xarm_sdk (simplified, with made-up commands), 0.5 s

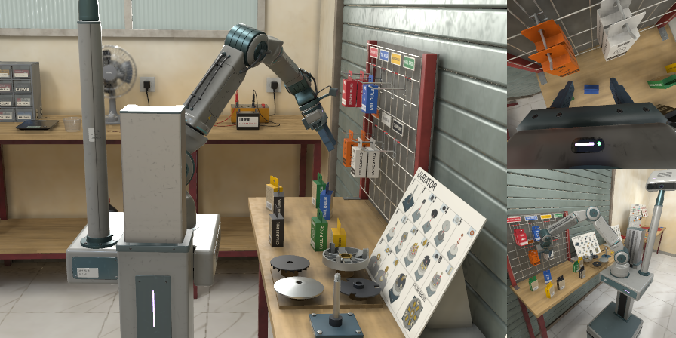R 461 -462 246, -10 -49 -86, -98 19 0, 68. Base. Camera -1588 -234 674, 97 1 -24, 1 -100 1
arm.set_servo_cartesian([460.7, -462.5, 245.9, 179.9, -30.2, -100.9])
arm.set_gripper_position(527)
base.move(0.0, 0.0, 0.0)

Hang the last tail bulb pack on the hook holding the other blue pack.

arm.set_servo_cartesian([468.2, -455.4, 151.8, 180.3, -29.8, -106.4])
